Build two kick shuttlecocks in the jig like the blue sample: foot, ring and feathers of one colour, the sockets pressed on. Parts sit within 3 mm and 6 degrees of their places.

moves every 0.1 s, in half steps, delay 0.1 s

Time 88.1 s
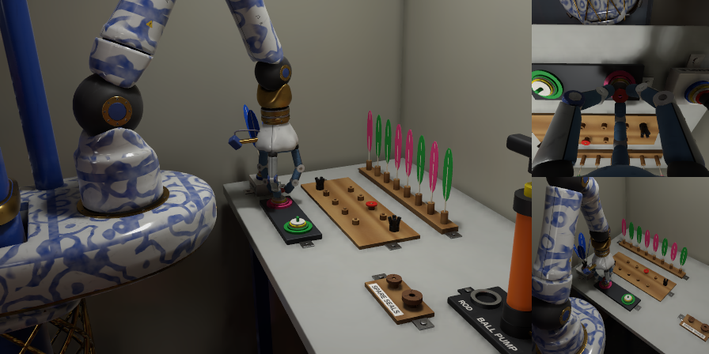C521 R500604517500600500524500597020t500482647i516509647m484509647e469471488

R500506500
R500504500
R500504500
hold
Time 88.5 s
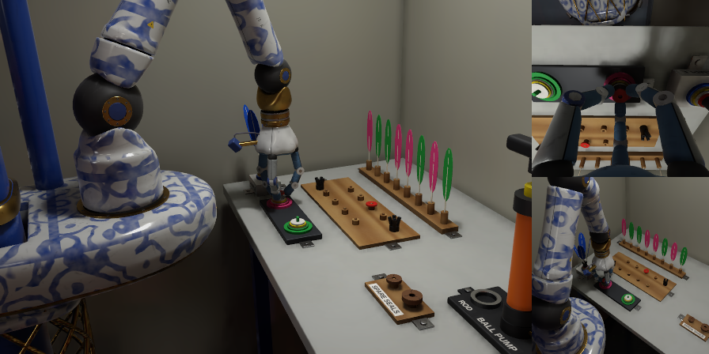C521 R500605517500600500524500597020t500482647i516509647m484509647e470472489

hold
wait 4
R500502500
R500504500
hold
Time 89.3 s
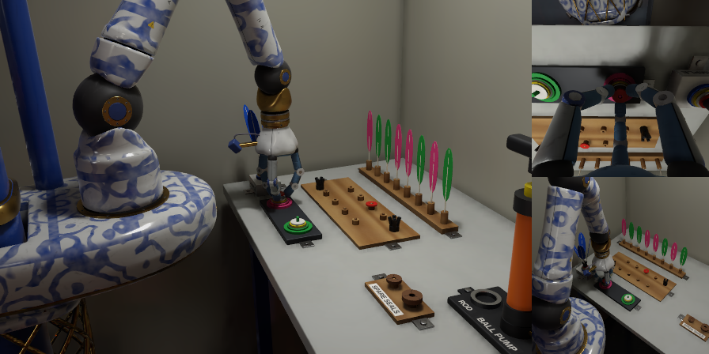C521 R500606517500600500524500597020t500482647i516509647m484509647e471472489

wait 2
Rt500502499i498499499m501499499
Rt500499500i499500500m501500500
Ri501500500m499501500
Rt500498500i502501500m499501500
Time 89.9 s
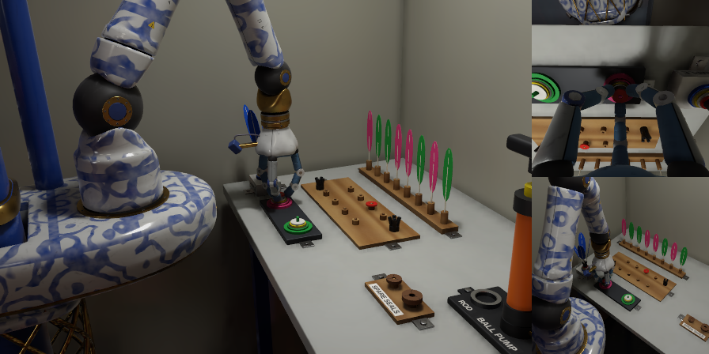C521 R500606517500600500524500597021t500481647i516509647m484509647e471472489

Rt500498500i502501500m498501500
Rt500497500i503502500m497502500
Rt500498500
hold
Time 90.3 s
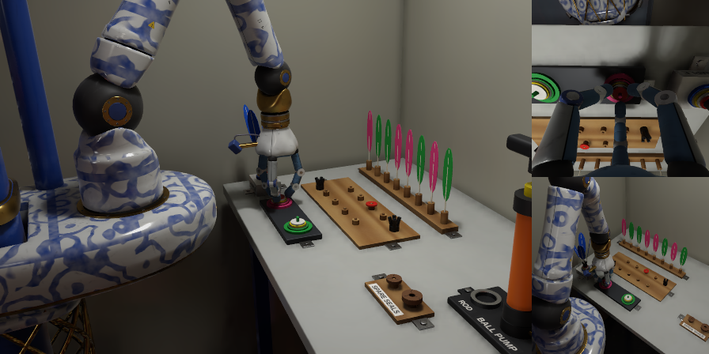C521 R500606517500600500524500597025t500479647i518510647m482510647e471472489

hold
hold
R501494498
R501484498
R512476496
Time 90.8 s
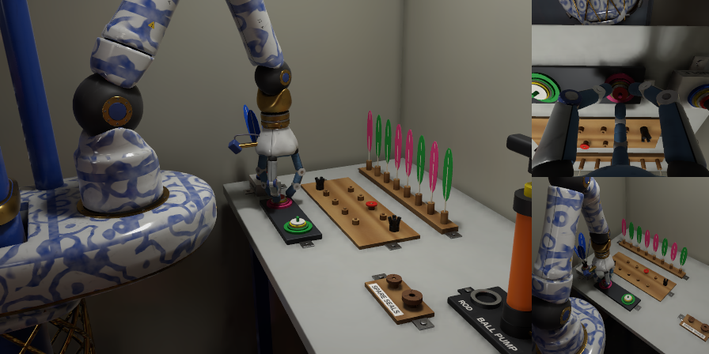C521 R500606517500600500524500597029t500478647i520511647m480511647e471472489

R535474492
R561480487
R584490481
R596498477
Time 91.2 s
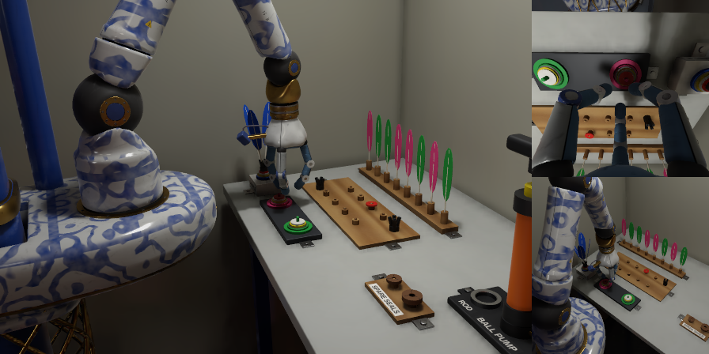C521 R506601515500600500524500597029t500478647i520511647m480511647e471471486

R601500476
R598500477
R598500477
R594500478e542534497
